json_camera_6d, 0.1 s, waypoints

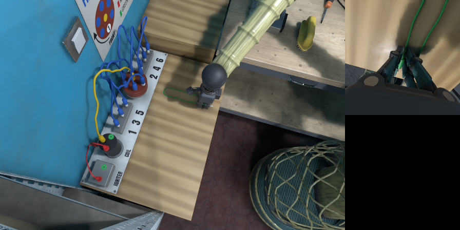R 134 -51 1024, -4 35 94, 22 -91 35, 11. Camera 953, 2 -36 -93
{"arm": {"position": [0.134, -0.051, 1.024], "rotation": [-0.974, -0.222, 0.043, 0.223, -0.910, 0.349], "gripper": 0.011}}

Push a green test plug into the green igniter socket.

{"arm": {"position": [0.133, -0.055, 1.013], "rotation": [-0.974, -0.222, 0.042, 0.222, -0.911, 0.348], "gripper": 0.000}}
